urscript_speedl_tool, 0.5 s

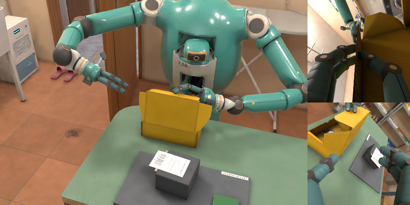R -104 626 928, 87 44 -22, 13 -64 -75, 74, tips 0 -46 145, 12 45 147, -12 45 147. L 94 667 957, -97 -24 -4, -18 83 -53, 0, tips 0 7 145, 12 -10 147, -12 -7 146. Base. Camera 844, 1 59 81, 100 -1 0

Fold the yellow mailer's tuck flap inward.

speedl(in_tool([0.000, 0.000, 0.000, 0.00, 0.00, 0.00]), a=5) # right
rq_move(104) # right
set_thumb([0.000, 0.000, 0.000]) # right
set_index([0.000, 0.000, 0.000]) # right
set_middle([0.000, 0.000, 0.000]) # right
speedl(in_tool([0.001, 0.000, 0.000, 0.00, -0.01, 0.01]), a=5) # left
rq_move(231) # left
set_thumb([0.000, 0.018, 0.003]) # left
set_index([0.000, -0.015, 0.000]) # left
set_middle([0.000, -0.020, 0.001]) # left
set_base([0.000, 0.000, 0.000])
